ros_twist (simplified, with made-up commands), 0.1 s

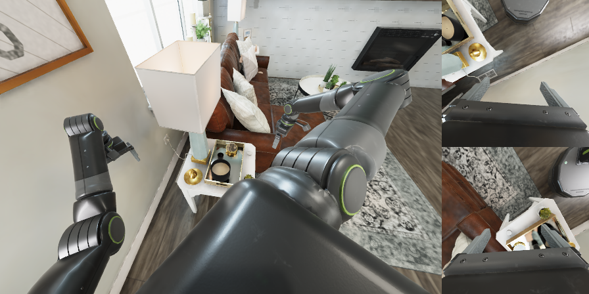R 228 -693 966, 0 0 -100, 0 100 0, 110. L 598 -47 1067, 0 0 -100, 0 100 0, 110. Camera 106 -64 1551, 43 -49 -76, -75 -66 0

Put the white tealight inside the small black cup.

right_twist: {linear: {x: 0.000, y: 0.002, z: -0.083}, angular: {x: 0.00, y: 0.00, z: 0.00}}
right_gripper: {position: 0.110}
left_twist: {linear: {x: -0.001, y: 0.001, z: -0.089}, angular: {x: 0.00, y: 0.00, z: 0.00}}
left_gripper: {position: 0.110}
